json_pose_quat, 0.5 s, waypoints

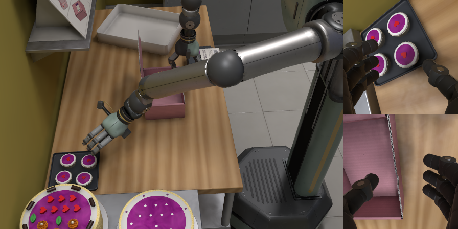R 478 -83 945, 7 -1 -100, -100 -1 -7, 59, tips 0 -39 145, 23 37 146, 0 37 147, -23 38 146. L 805 257 918, 70 12 -71, -38 -77 -51, 58, tips 0 39 145, 23 -37 147, 0 -37 146, -23 -37 147. Base. Camera 572 1152 1992, -2 -69 -73, -100 5 -2
{"right": {"position": [0.478, -0.083, 0.945], "rotation": [0.021, -0.710, 0.703, -0.028], "gripper": 0.059, "thumb": [0.000, -0.039, 0.145], "index": [0.023, 0.037, 0.146], "middle": [0.000, 0.037, 0.147], "ring": [-0.023, 0.038, 0.146]}, "left": {"position": [0.805, 0.257, 0.918], "rotation": [0.178, -0.878, 0.287, -0.339], "gripper": 0.058, "thumb": [0.000, 0.039, 0.145], "index": [0.023, -0.037, 0.147], "middle": [0.000, -0.037, 0.146], "ring": [-0.023, -0.037, 0.147]}, "base": [0.000, 0.000, 0.000]}

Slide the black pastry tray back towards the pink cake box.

{"right": {"position": [0.476, -0.080, 0.945], "gripper": 0.060, "index": [0.023, 0.038, 0.146], "middle": [0.000, 0.038, 0.147]}, "left": {"position": [0.806, 0.257, 0.918], "gripper": 0.059, "index": [0.023, -0.038, 0.147], "middle": [0.000, -0.038, 0.146], "ring": [-0.023, -0.038, 0.147]}, "base": [0.003, -0.002, 0.000]}
